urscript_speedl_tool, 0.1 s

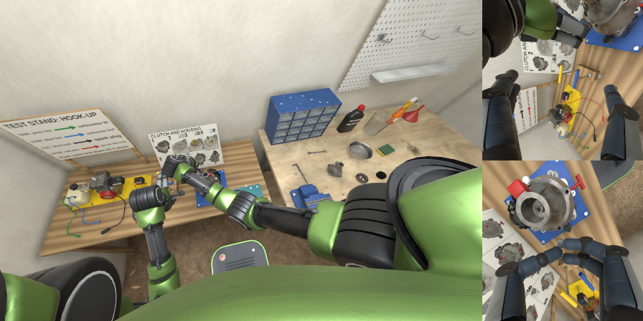R -255 796 387, 1 100 -3, -27 -2 -96, 0, tips 0 -9 130, 12 9 132, -12 6 130. L -327 687 285, -21 64 74, 18 76 -62, 126, tips 0 75 145, 12 -74 147, -12 -74 147. Base. Head -12 58. Camera 1834, 0 85 53, 100 0 0

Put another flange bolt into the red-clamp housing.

speedl(in_tool([0.003, 0.010, 0.021, -0.17, 0.05, 0.00]), a=5) # right
rq_move(255) # right
set_thumb([0.000, 0.000, 0.000]) # right
set_index([0.000, 0.000, 0.000]) # right
set_middle([0.000, 0.000, 0.000]) # right
speedl(in_tool([0.000, 0.000, 0.000, 0.00, 0.00, 0.00]), a=5) # left
rq_move(0) # left
set_thumb([0.000, 0.000, 0.000]) # left
set_index([0.000, 0.000, 0.000]) # left
set_middle([0.000, 0.000, 0.000]) # left
set_base([0.000, 0.000, 0.00])
set_head([0.00, 0.00])
